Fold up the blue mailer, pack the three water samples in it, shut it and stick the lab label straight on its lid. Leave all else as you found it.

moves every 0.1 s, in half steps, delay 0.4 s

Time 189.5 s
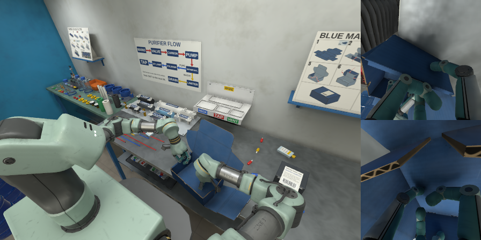C536 R517686378507593537400507502009t500500647i516509609m484509609e563621310 L490677396526595480480525595022t500531640i480512588m504499637e406617410

Li503496512m502502498
Lt500502500i503494514m503503497
Lt500502499i502493513m504505495
Lm505509493
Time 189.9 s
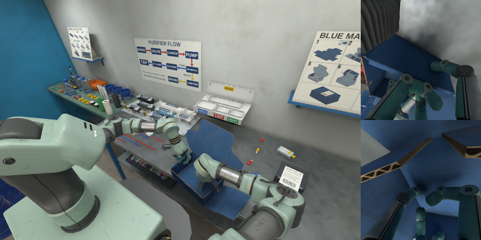C536 R517686378507592537400507502009t500500647i516509609m484509609e563621310 L491677395526594480480526594023t500532640i480513587m503501637e406617410

Li503496514m507514490
Li505498514m507516489
L504542495504500502500
L505544497506500505500
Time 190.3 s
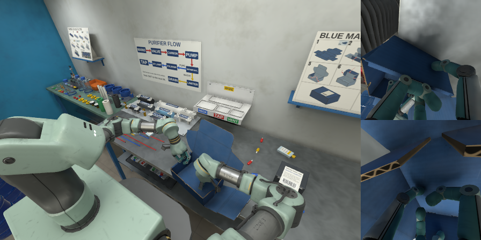C536 R517686378507593537400507502009t500500647i516509609m484509609e563621310 L490677396526594480480526594024t500533640i479510588m503497638e405617410

Rt500493503 L503546498508498509500
L503548498511498509500
L503548498511498509500
hold
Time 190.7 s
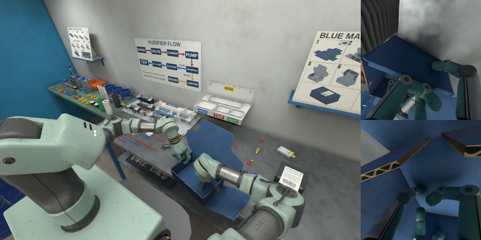C536 R517686378507593537400507502009t500500647i516509609m484509609e563621310 L490677396526594480480526595024t500534640i480511588m503499637e405617410

hold
hold
Rt500494504
Rt500495504
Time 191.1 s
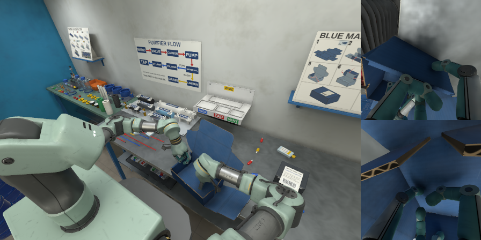C536 R517686379507593537400507502009t500499646i516509609m484509609e563621310 L490677396522596484479521595024t500534639i480512588m503499637e408616411

hold
R496498488492502506500
R493452483485502510500t500495503
R493406473481510515500e519434506 L503546498502500499500
R496364469479522519500t500500499e525408507 L503544498
R505354455471534522500t500504498
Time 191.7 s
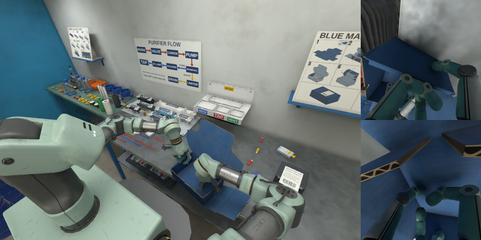C536 R517686378507593537400507502009t500500647i516509609m484509609e563621310 L490677396521596484479520596024t500534639i480512587m503499637e408615411

R522358444461544524500t500504498 L502542499500498500500
R549374434450550522500 L502540499
R575392429440550522500
R574420439446540517500t500501499 L502538499502500499500
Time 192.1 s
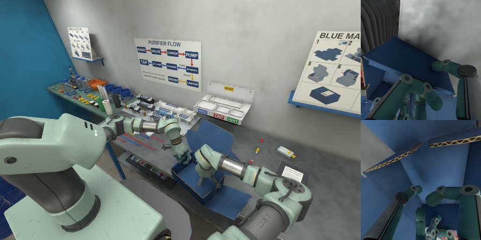C536 R515673374502596528400500508012t500496649i516509609m484509609e565613310 L490677396522596484479520596024t500534639i480512588m503499637e408615411

R552450459462526512500
hold
hold
hold
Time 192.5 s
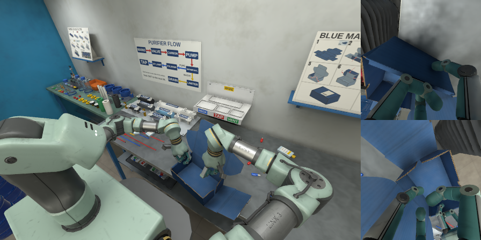C536 R523654363495600503406494534010t500499647i516509609m484509609e570599308 L490677396522596483479521595024t500534639i480512587m503500637e408615411

hold
hold
hold
R502500503
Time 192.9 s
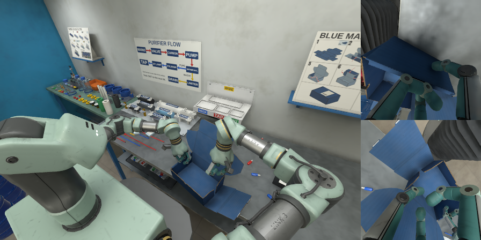C536 R527650359491599492409495542009t500500646i516509609m484509609e571594306 L490677396522596483479521595024t500534639i480512588m503500637e407615411

R503502505
hold
R503502505
hold
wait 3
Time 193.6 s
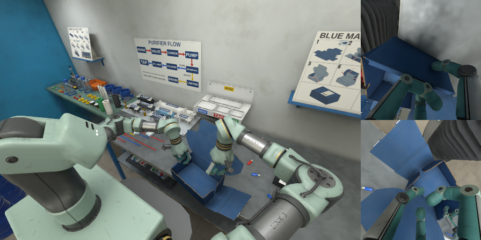C536 R528650360491599492409496542009t500500646i516509609m484509609e571594306 L490677396522596483479521595024t500534639i480512588m503500637e407615411

Rt500492503i502501507m498502507
Rt500467509i514508527m486508527
Rt500439506i536521538m464521538
Rt500432498i550529530m450529530
Ri539523514m461523514
Rt500472492i521512501
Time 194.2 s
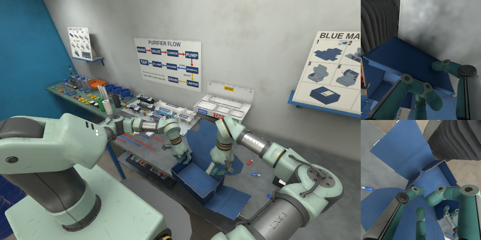C536 R528650360491599492409496542010t500499647i516509610m484509610e571594307 L490677396522596483479521595024t500534639i480512588m503500637e407615411

Ri509505498m490505498
hold
Rt500501500i506503498m500500499
Rt500508502i515509491m508496502
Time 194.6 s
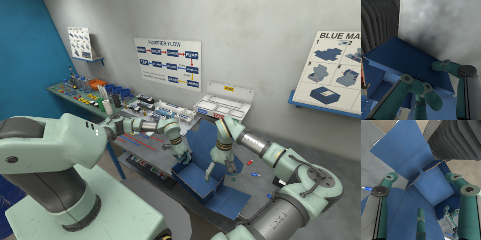C536 R528650360491599492409496542112t500436653i555532648m445532648e571594307 L490677396522596483479521595024t500534639i480512588m503500637e407615411

Rt500524506i515509491m517491505
Rt500523505i515509490m516491504
Rt500519504i514508489m516490503
Rt500511501i514508488m515491502
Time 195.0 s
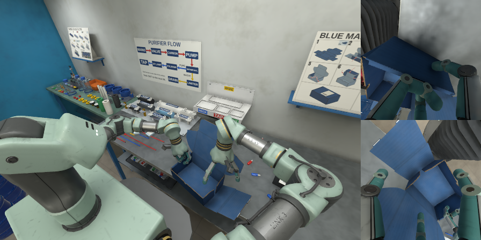C536 R528650360491599492409496542142t500419647i570541647m430540647e571594306 L490677396522596483479521595024t500534639i480512588m503500637e407615411

Rt500507500m513492501
Rt500505499m511494499
Rt500505499
Rt500505499i501500499m505497499
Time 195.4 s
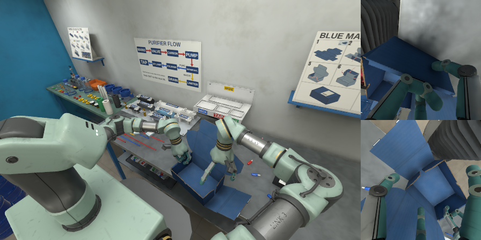C536 R528650360491599492409496542131t500443652i588551636m447531651e571594306 L490677396522596483479521595024t500534639i480512588m503500637e407615411

Rt500506499i501501499m505497498
Rt500506499m505497498
Rt500506498i500500499
Rt500505498i501500499m504498498
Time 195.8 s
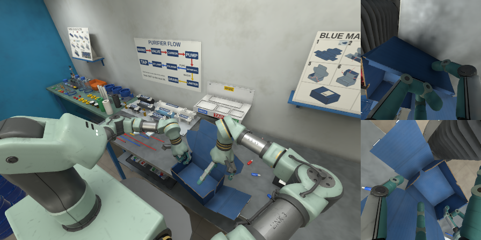C536 R528650360491599492409496542122t500451652i598557627m461522651e571594306 L490677396522596483479521595024t500534639i480512588m503500637e408615411

Rt500505498i502501497m504498498
R501502502t500505497i504502495m503498498
R501522502t500505497
R501548502t500504498
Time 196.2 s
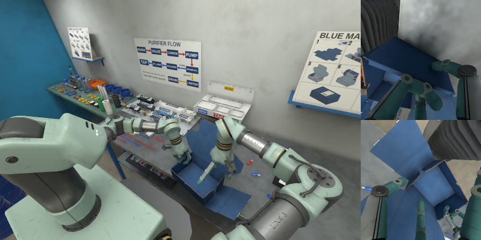C536 R528650360491599492409496542113t500458651i598557627m467519649e571594306 L490677396522596483479521595024t500534639i480512588m503500637e408615411

R500572500
R502584499
R501592502
R500598500
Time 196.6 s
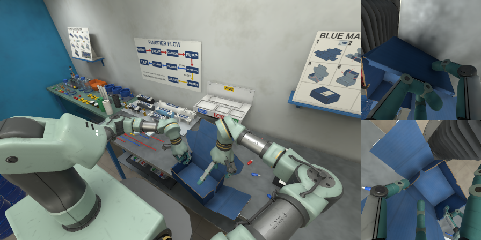C536 R528651360491599492409496542105t500465647i597556628m470517647e571594306 L490677396522596483479521595024t500534639i480512588m503500637e408615411

R500580500
R500550500
R503522501
hold
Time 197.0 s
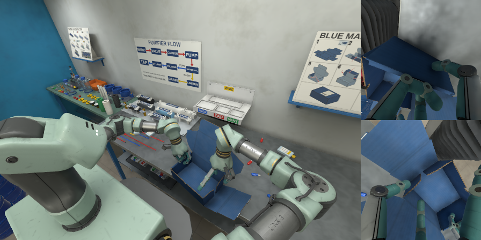C536 R528662360491599492409495542104t500467647i597556627m471517647e571602306 L490677396522596483479521595024t500534639i480512588m503500637e408615411

hold
hold
Rt500505500m505497500
Rt500507504m507496502
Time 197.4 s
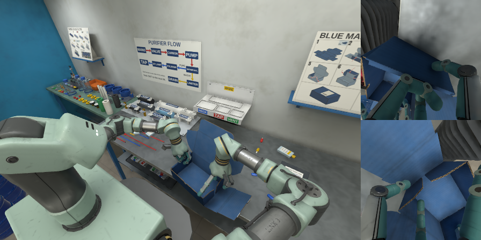C536 R528672360491599491409496542104t500467647i597556627m471517647e570608306 L490677396522596483479521595024t500534639i480512588m503500637e407615411

Rt500514500m515492495
Rt500516497m515492494
Rt500520494m515492494
Rt500518494m514492492
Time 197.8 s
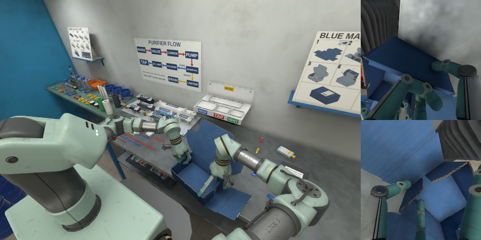C536 R528673360491599492409496542101t500469647i597556627m472516647e570608306 L490677396522596483479521595024t500534639i480512588m503500637e408615411

Rt500516494m513492491
Rt500516493m513492491
Rt500515493m512491490
Rt500514494
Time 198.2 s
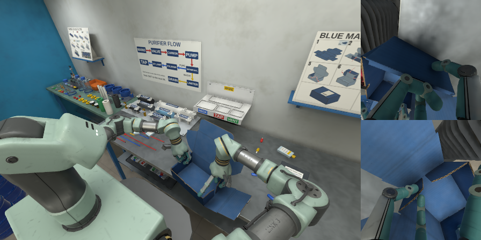C536 R528673360491599492409496542076t500488644i597556627m489507642e570608306 L490677396522596483479521595024t500534639i480512588m503500637e408615411

Rt500512494m511488490
hold
hold
R495504496505500497500
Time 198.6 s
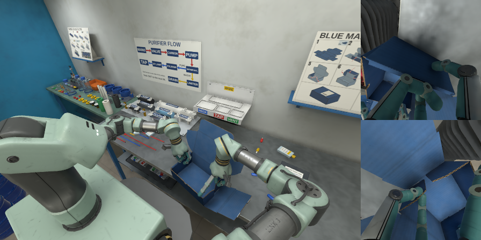C536 R528673360491599492409496542069t500496643i597556627m493508640e570608306 L490677396522596483479521595024t500534639i480512588m503500637e407615411

R493510493509500492500
R489516491511500488500
R489520491513500486500
R493522493513500486500
R495524493511500488500
